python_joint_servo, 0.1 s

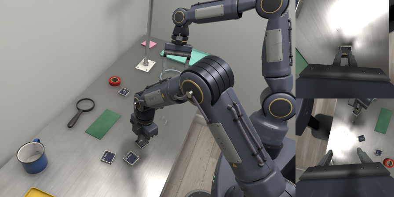R joints -1 25 -11 86 4 75 62, 467 -244 205, -11 34 -93, 95 31 0, 80. L joints -31 55 -12 91 -13 43 98, 480 19 26, 0 0 -100, -90 43 0, 19. Torso joints 499. Camera 275 555 780, 26 -69 -68, -91 -42 8
right.servo_j([-0.016, 0.439, -0.200, 1.506, 0.071, 1.315, 1.082])
right.gripper.move(0.080)
left.servo_j([-0.534, 0.968, -0.210, 1.589, -0.221, 0.749, 1.705])
left.gripper.move(0.019)
torso.move(0.499)

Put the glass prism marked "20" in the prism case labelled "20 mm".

left.servo_j([-0.543, 0.912, -0.216, 1.591, -0.213, 0.801, 1.706])
left.gripper.move(0.017)
